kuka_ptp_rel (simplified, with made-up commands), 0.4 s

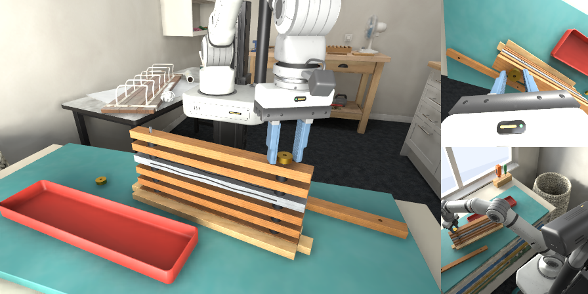R joints -31 48 67 0 66 1, 639 344 217, 0 0 -100, 49 -87 0, 36. Torso joints 546. Base. Camera 1041 370 429, -84 -30 -45, -34 94 1

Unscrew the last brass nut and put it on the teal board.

PTP_REL {A1 0.01, A2 0.21, A3 -0.49, A4 -0.02, A5 0.49, A6 47.57}
